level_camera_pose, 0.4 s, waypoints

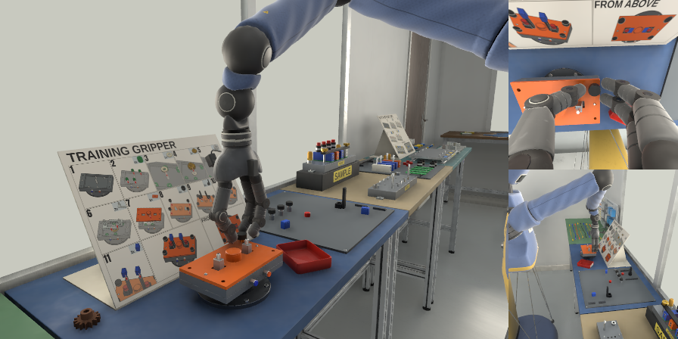R -32 259 692, 2 100 3, 67 -3 74, 25, tips 0 -24 177, 15 23 178, -15 23 178. Base. Camera 342, 0 19 98, 100 1 0
R492565423502600503567497574025t500500500i500500500m500500500 B500500500

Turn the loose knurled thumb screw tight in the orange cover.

R493565423499600503490497599025t500499501
